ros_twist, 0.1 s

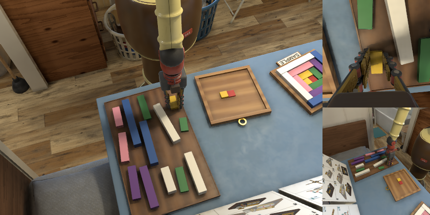R 425 -265 34, 0 0 -100, -47 -89 0, 28. Camera 966 -683 1046, -46 30 -84, 62 78 -6

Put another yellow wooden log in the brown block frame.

twist: {linear: {x: 0.001, y: 0.000, z: 0.039}, angular: {x: 0.00, y: 0.00, z: 0.00}}
gripper: {position: 0.020}
